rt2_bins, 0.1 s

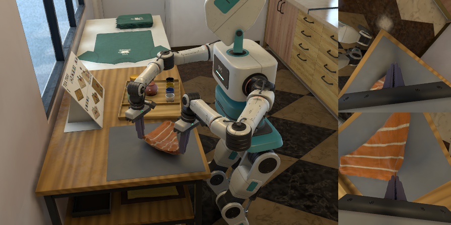R 538 12 890, -2 -2 -100, 75 66 -3, 3. L 377 185 902, 16 -2 -99, 76 64 11, 2. Base. Camera 663 1369 1872, -16 -83 -53, -98 21 -3

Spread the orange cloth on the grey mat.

0 128 128 128 128 128 128 248 128 128 128 128 128 128 249 128 128 128
